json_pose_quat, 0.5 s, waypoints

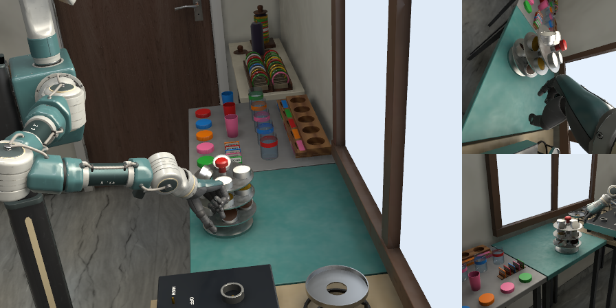R 343 -434 935, 33 -26 -91, 61 79 0, 30, tips 15 16 124, 15 78 125, 6 44 74, -10 40 66, -22 39 59. Base. Camera 23 -1631 1745, 26 85 -46, 94 -34 -9
{"arm": {"position": [0.343, -0.434, 0.935], "rotation": [0.202, 0.318, 0.924, -0.069], "gripper": 0.030, "thumb": [0.015, 0.016, 0.124], "index": [0.015, 0.078, 0.125], "middle": [0.006, 0.044, 0.074], "ring": [-0.010, 0.040, 0.066], "little": [-0.022, 0.039, 0.059]}, "base": [0.000, 0.000, 0.000]}

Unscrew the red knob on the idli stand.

{"arm": {"position": [0.382, -0.349, 1.026], "rotation": [0.075, 0.302, 0.950, -0.021], "gripper": 0.029, "middle": [0.006, 0.044, 0.075], "little": [-0.021, 0.039, 0.059]}}
